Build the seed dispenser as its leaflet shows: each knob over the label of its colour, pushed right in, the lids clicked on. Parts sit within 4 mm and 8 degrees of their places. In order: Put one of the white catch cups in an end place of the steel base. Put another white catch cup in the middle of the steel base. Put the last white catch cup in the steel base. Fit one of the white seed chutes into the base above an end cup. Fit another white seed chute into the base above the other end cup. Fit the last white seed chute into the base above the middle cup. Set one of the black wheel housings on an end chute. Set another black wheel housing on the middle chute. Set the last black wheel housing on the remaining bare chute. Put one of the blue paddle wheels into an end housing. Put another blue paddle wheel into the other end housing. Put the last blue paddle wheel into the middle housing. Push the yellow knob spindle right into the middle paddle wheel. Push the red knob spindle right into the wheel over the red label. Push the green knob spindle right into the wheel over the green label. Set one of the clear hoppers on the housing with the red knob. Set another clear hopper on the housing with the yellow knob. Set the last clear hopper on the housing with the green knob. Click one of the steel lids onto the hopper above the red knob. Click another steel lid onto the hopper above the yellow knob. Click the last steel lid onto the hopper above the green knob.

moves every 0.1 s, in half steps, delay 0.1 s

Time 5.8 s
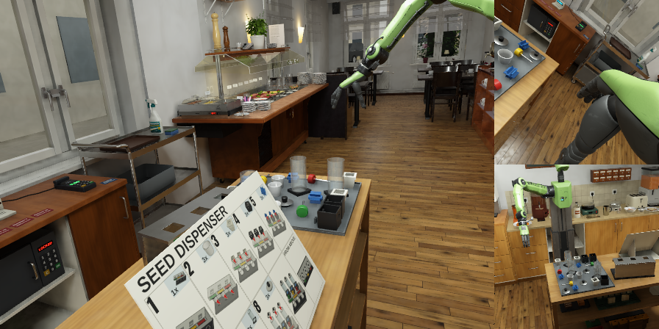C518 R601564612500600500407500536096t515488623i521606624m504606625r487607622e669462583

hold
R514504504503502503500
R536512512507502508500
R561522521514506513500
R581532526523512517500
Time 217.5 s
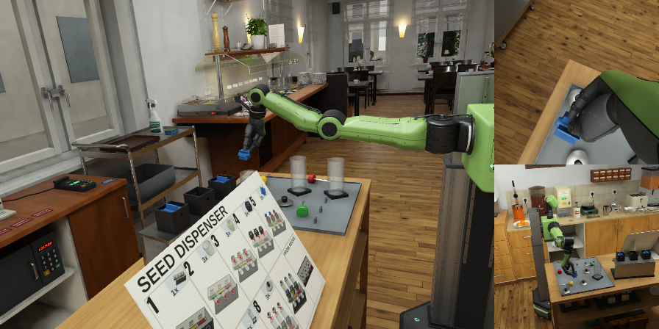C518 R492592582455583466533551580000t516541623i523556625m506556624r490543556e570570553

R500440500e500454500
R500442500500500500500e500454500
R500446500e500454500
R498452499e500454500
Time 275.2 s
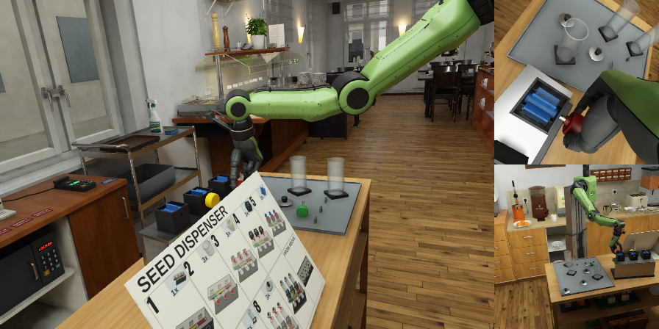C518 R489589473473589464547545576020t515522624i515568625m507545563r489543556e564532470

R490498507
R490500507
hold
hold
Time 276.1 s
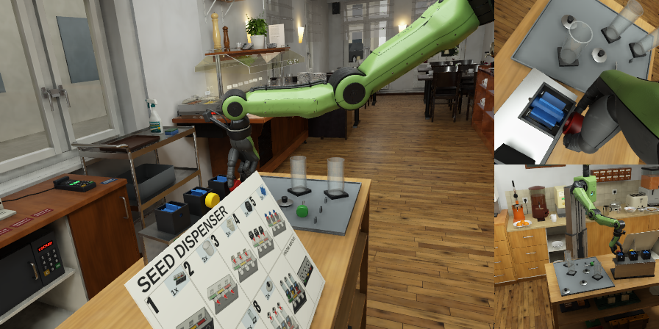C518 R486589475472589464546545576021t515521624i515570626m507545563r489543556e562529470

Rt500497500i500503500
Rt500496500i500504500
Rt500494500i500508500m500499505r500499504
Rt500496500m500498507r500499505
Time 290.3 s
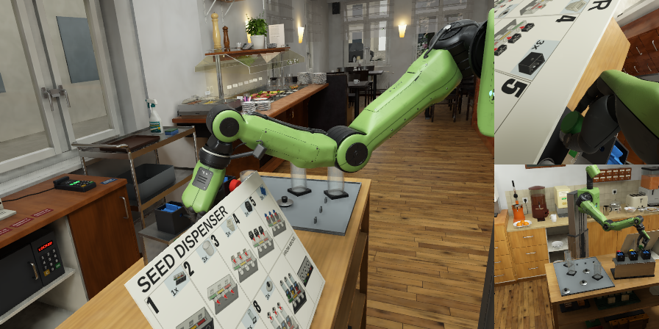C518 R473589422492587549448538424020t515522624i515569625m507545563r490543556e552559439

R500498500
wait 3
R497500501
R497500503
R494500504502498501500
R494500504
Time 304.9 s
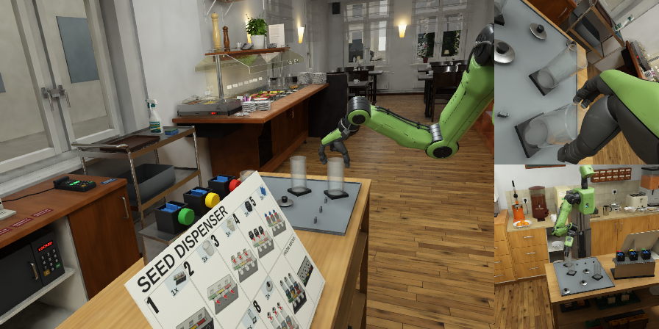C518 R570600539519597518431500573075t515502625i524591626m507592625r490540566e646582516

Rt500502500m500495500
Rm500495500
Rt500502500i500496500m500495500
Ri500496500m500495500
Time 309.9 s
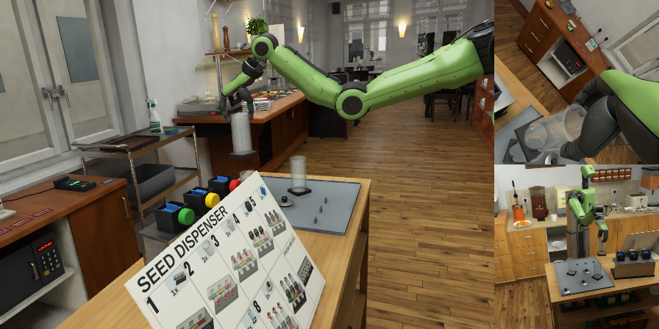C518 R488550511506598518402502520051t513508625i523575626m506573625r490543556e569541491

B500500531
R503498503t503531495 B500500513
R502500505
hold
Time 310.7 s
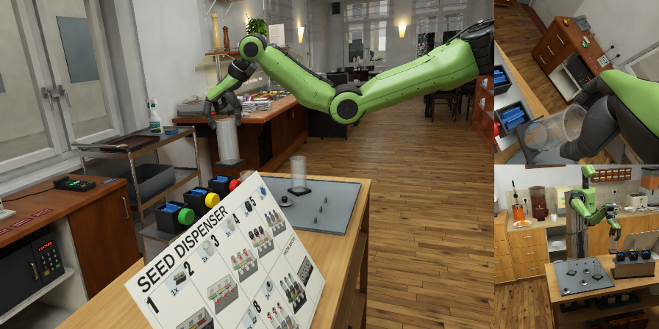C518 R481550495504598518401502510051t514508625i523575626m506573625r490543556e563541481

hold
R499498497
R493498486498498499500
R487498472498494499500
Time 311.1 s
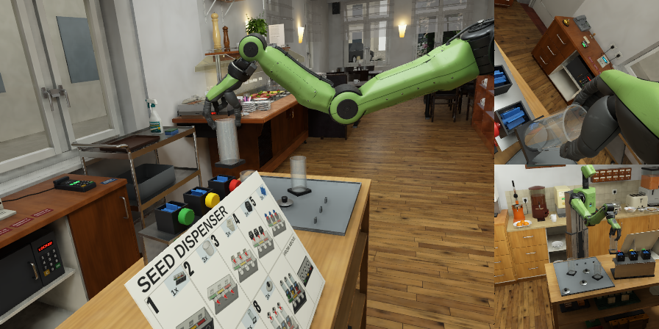C518 R480550495504598518401502510051t514508625i523575626m506573625r490543556e563541481

R481498460497492501500
R479498455497490501500
R480500458497490501500
R485498467497492501500
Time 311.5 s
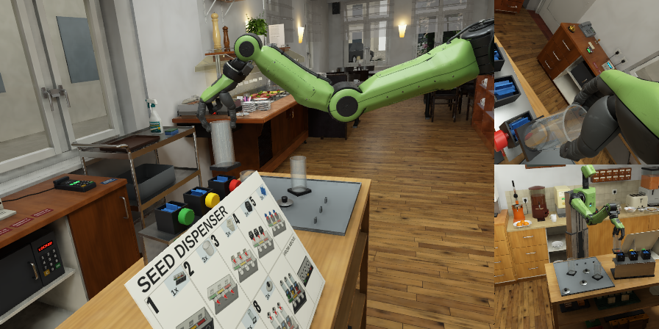C518 R477549487503599517400502505051t514508625i523575626m506573625r490543556e562538477

R492498479
hold
hold
hold
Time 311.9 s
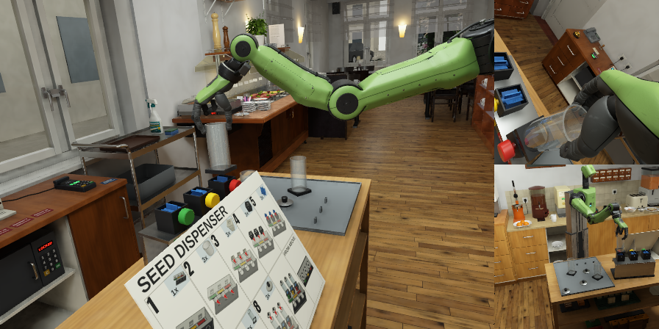C518 R475549483502599516400502502051t514508625i523575626m506573625r490543556e561537475

R499508502498502499500
R499516502498504499500
R499518502
R500514500
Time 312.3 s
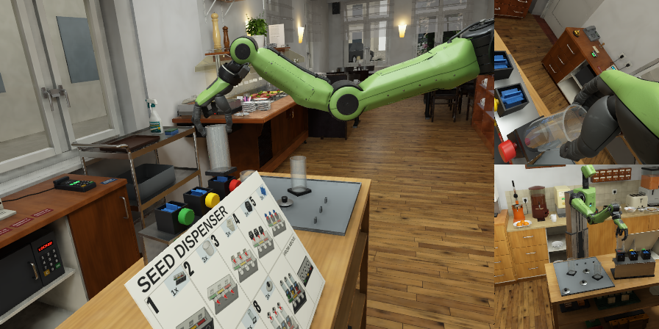C518 R475552483503599515400503503051t514508625i523575626m506573625r490543556e561537475

hold
hold
Rt504531495
hold
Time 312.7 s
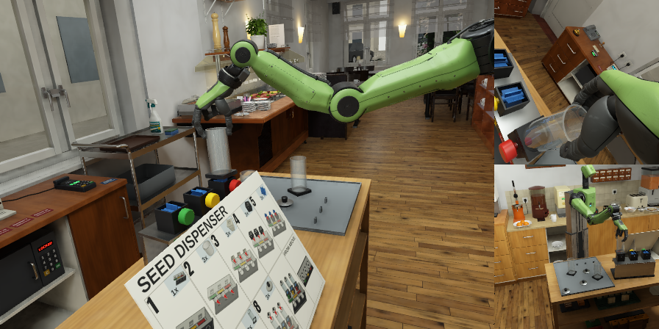C518 R475553483503599515400502503051t514508625i523575626m506573625r490543556e561539475

hold
R500500500
R500502500
R500504500
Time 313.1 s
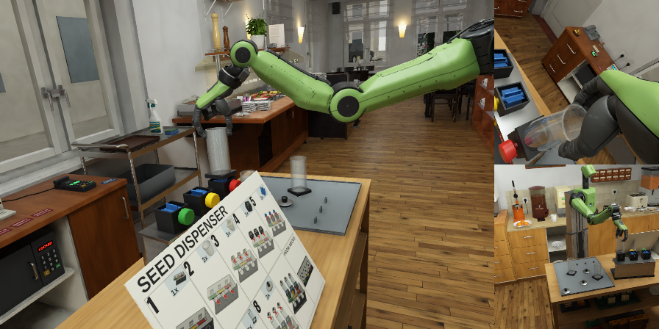C518 R474553483503599515400502503051t516508625i523575626m506573625r490543556e561538475

R501506498
Rt501531495
R502502496
R501500494
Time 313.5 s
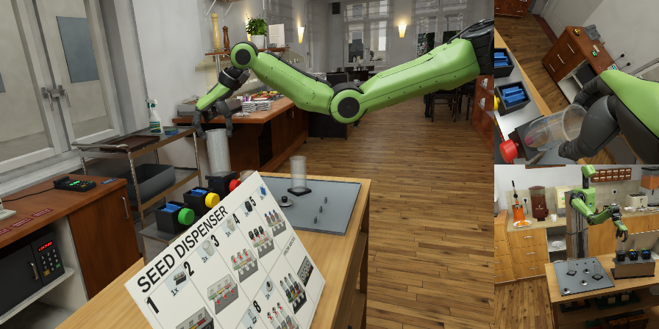C518 R474554483503599515400502503051t516508625i523575626m506573625r490543556e561539475

R501502494
R502502495
R502502495
R502502496499500502500
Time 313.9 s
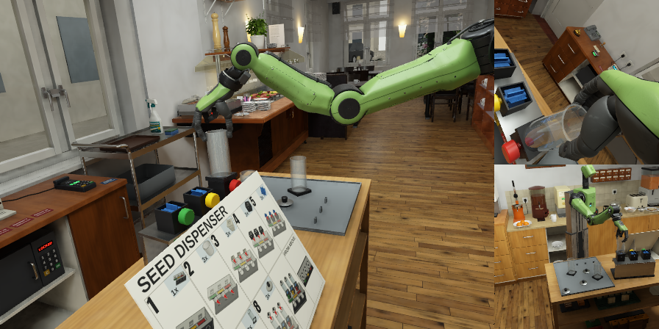C518 R475555482503599515400502503051t515508625i523575626m506573625r490543556e562540474

R501502498
R502504501501500503500
R502504501
R504504500501498503500
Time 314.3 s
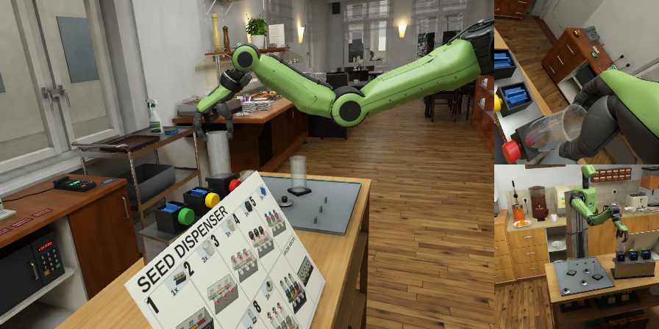C518 R475556482501599515400501503051t515508625i523575626m506573625r490543556e562541474

R504502500503498503500
Rt500531495m500486496
hold
hold
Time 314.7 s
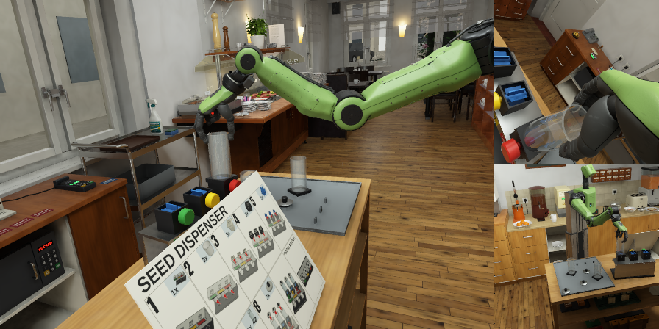C518 R475556482500599516400499502051t514508625i523575626m506573625r490543556e563544475

hold
Rt501523497i499488498m500489497
Rt500508500i500496499m500496499
Rt500499500i500501500m500501500
Rt500498500i500502500m500502500
Rt500497500i500503500m500503500
Rt500497500i500504500m500504500
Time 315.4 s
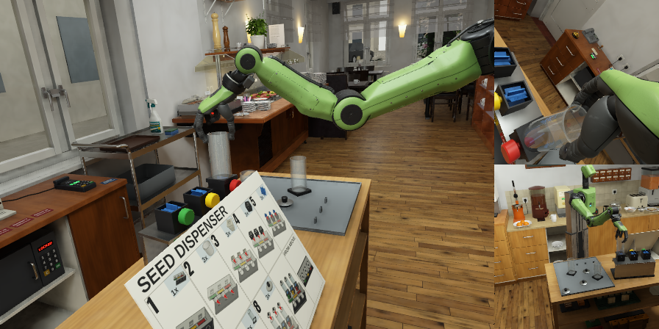C518 R475556482500599516400499502055t514506625i524576626m506575626r490543556e563544475

Rt501490500i500515500m500517500r500498504
Rt501492500i500515500m500516500r500499505
Rt501498499r500499505
Rr500499505
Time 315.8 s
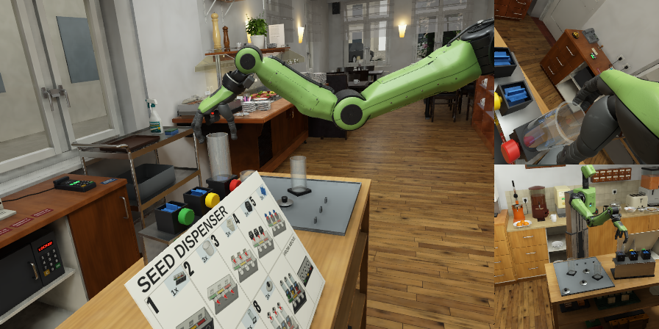C518 R475556482500599516400499502077t514497625i524590626m506589626r490542559e563544475

Rt500503500r500499505
Rr500499504
R501498498
R501490498
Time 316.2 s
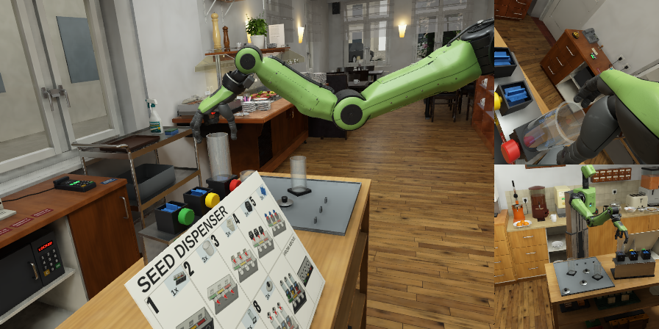C518 R475556482500599516400499502078t515500624i524593626m506593626r490541565e563544475

R500478500
R500462500
R500454500500500500500
R500452500
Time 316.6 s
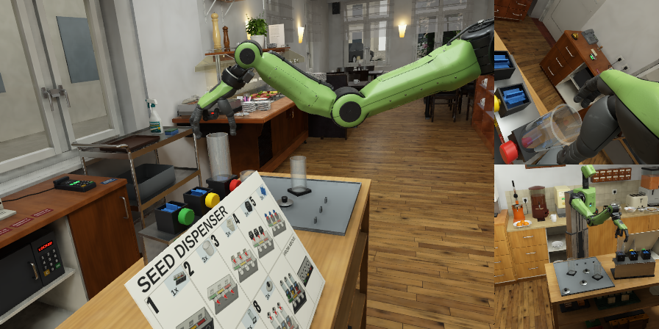C518 R475552482500599516400499502078t515500625i524593626m506593626r490540566e562541475

R500458500500500500500
R500474500
R500492500500500500500
hold
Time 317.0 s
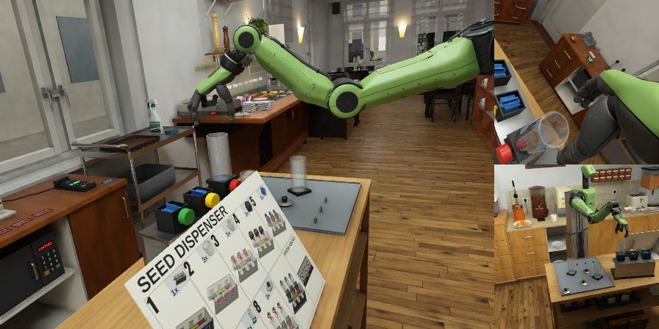C518 R475543482499599515400499502078t515500625i524593626m506593626r490540566e560536474

R500500500
B500500499
B500500492
B500500479
B500500462
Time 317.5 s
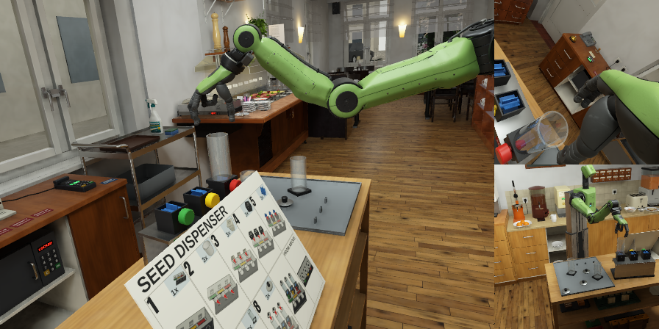C518 R476543484499599515400499503078t515500625i524593626m506593626r490540566e562536477

R502500505 B500500448
B500500437
B500500430
R503498499 B500500426
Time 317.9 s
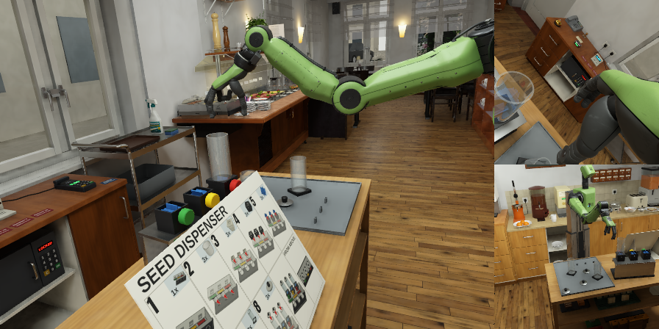C518 R486544508502599515401499516078t515500625i524593626m506593626r490540566e569536489

B500500425
B500500428
R500500500 B500500435
B500500446
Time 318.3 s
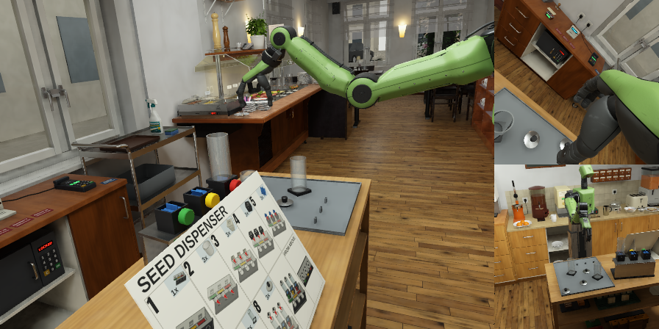C518 R508543544505599515407499537078t515500625i524593626m506593626r490540566e585536507

B500500458
R497500497 B500500473
R497500497 B500500488
R497500497
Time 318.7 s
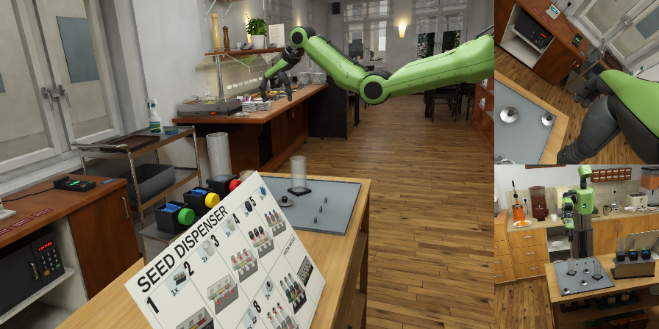C518 R526543563507599514413499549078t515500625i524593626m506593626r490540566e597536517

hold
hold
hold
hold
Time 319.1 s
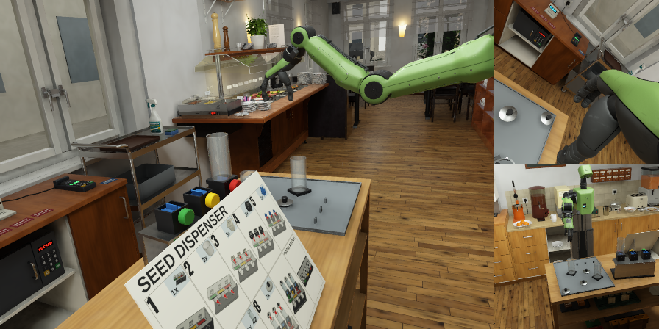C518 R525543563507599514413499549078t515500625i524593626m506593626r490540566e597536517

R507518494497504501500t500502500m500499499
R514538489495510502500t501508500i500497500m500496499r500500498
R523560484492516503500t500503500i500499500m500499500r499500500
R528574482491518505500t500499500r500500501
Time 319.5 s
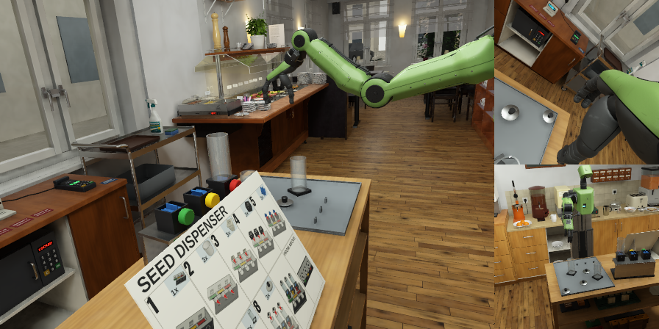C518 R527547562506599512414499551074t515503625i524593626m506591625r490540566e598540516

R535588476491522505500m500502500r500500501
R540590474490522507500
R538582475490520507500
R534570478493518506500
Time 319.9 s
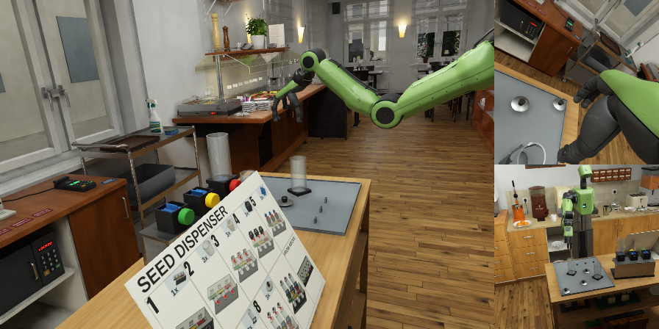C518 R533564557504600505423500563075t515502625i524592626m506592625r490540566e606556514

R528556482494514504500
R521542488497510503500
R510522492
hold
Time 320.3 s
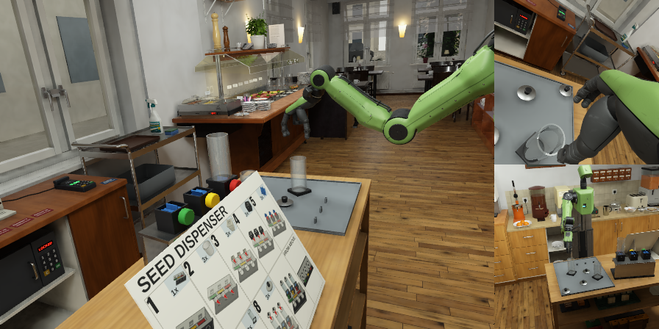C518 R540577553500600500430500572075t515502625i524592626m506592625r490540566e615568511

R498500499500500500500
R498500499
R498502499
R498520499
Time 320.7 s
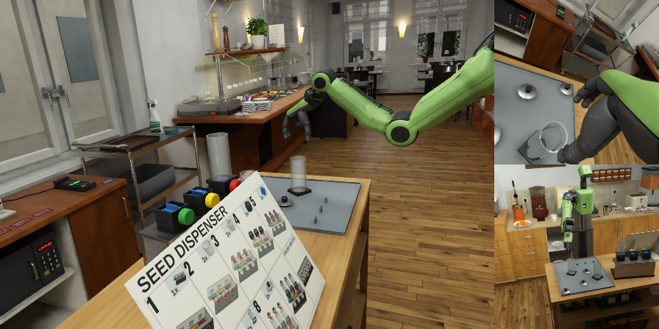C518 R540578553500600500430500572075t515502625i524592626m506592625r490540566e615568511

R497542501
R500564500
R500574500500498500500
R501572498
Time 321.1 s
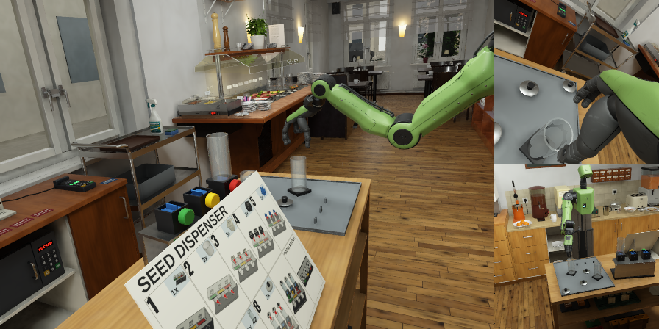C518 R539585553500600500430500571075t515502625i524592626m506592625r490540566e617570510

R503560499
R503542499
R501530498
R498514499500500500500
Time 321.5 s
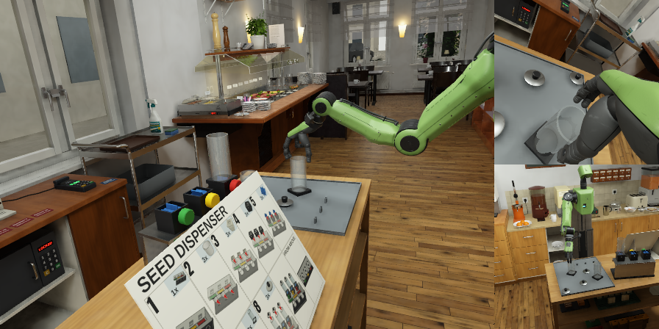C518 R540598553500600500429500571075t515502625i524592626m506592625r490540566e620575507

hold
R500500500
hold
Rt500503500i500497500m500496500
Rt500504500i500496500m500495500
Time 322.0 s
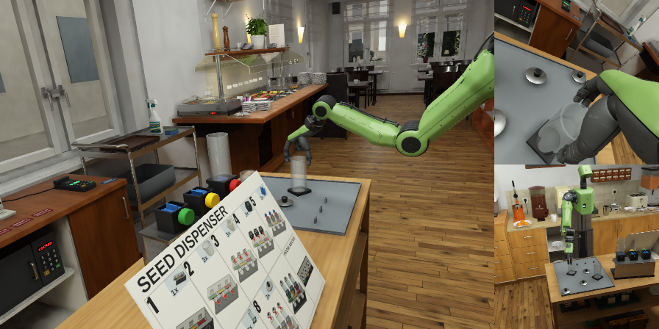C518 R540600553500600500429500571074t515502625i524592626m506592625r490540566e621575507

Rt500504500i500496500m500495500
Rt500504500i500496500m500495500
Rt500504500i500496500m500495500
Rt500504500i500496500m500495500
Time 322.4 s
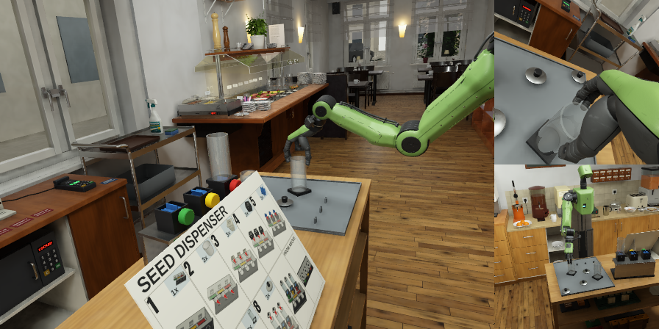C518 R540600553500600500429500571064t515507625i524587626m506586625r490540566e621575507

Rt500504500i500496500m500495500
Rt500504500i500496500m500495500
Rt500504500i500495500m500495500
Rt500499500i500495500m500501500
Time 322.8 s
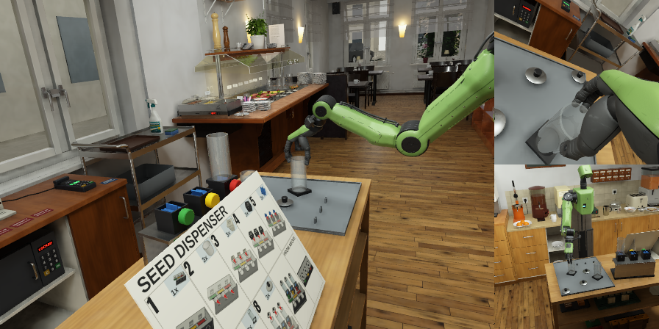C518 R540600553500600500429500571055t515511625i524581626m506580625r490540566e621575507

Ri500495500
Rt500506500i500498500m500497500
Rt501519498i499494499m500491498r500500497
Rt502529495i499489498m500486497
